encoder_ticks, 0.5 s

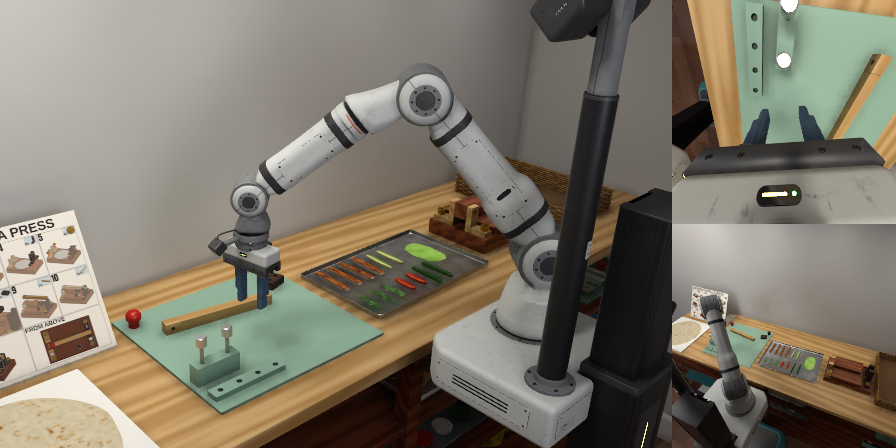R joints -47 35 94 0 51 126, 453 413 145, 0 -1 -100, 98 19 0, 42. Torso joints 560. Base. Camera -612 1223 890, 66 -64 -40, -69 -73 4
1519,2449,3121,2045,2626,3479,42,560,0,0,2048

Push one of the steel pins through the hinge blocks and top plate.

1464,2517,3006,2045,2667,3528,42,560,0,0,2048
